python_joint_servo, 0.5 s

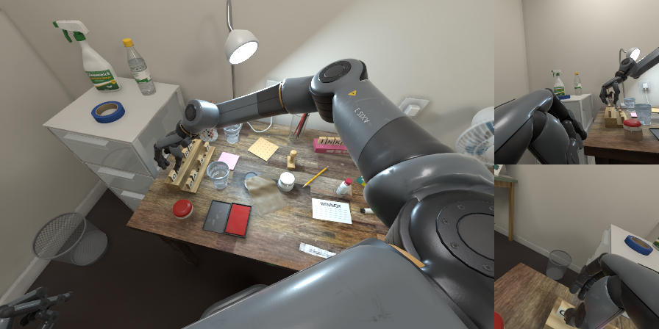R joints 82 40 -103 73 -37 27 142, 585 56 121, -19 19 -96, 58 82 5, 22, tips 16 27 124, 25 66 125, 6 66 124, -13 40 67. L joints -64 40 10 121 -26 40 87, 296 318 135, 42 -64 -64, -84 -1 -54, 0, tips 24 -44 81, 23 -47 124, 6 -44 75, -13 -40 67. Torso joints 638. Base. Head -22 52. Camera 120 -27 636, 57 -23 -79, -38 -93 0
right.servo_j([1.428, 0.704, -1.796, 1.269, -0.645, 0.471, 2.483])
right.gripper.move(0.022)
right.move_thumb(0.016, 0.027, 0.124)
right.move_index(0.025, 0.066, 0.125)
right.move_middle(0.006, 0.066, 0.124)
right.move_ring(-0.013, 0.040, 0.067)
left.servo_j([-1.108, 0.696, 0.180, 2.110, -0.447, 0.699, 1.526])
left.gripper.move(0.000)
left.move_thumb(0.024, -0.044, 0.081)
left.move_index(0.023, -0.047, 0.124)
left.move_middle(0.006, -0.044, 0.075)
left.move_ring(-0.013, -0.040, 0.067)
torso.move(0.638)
base.move(0.000, 0.000, 0.000)
head.move(-0.385, 0.907)

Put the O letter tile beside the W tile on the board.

right.servo_j([1.386, 0.655, -1.782, 1.214, -0.639, 0.468, 2.432])
right.gripper.move(0.023)
right.move_index(0.026, 0.066, 0.125)
right.move_ring(-0.013, 0.041, 0.066)
left.servo_j([-1.106, 0.695, 0.178, 2.107, -0.447, 0.700, 1.525])
left.move_thumb(0.024, -0.044, 0.080)
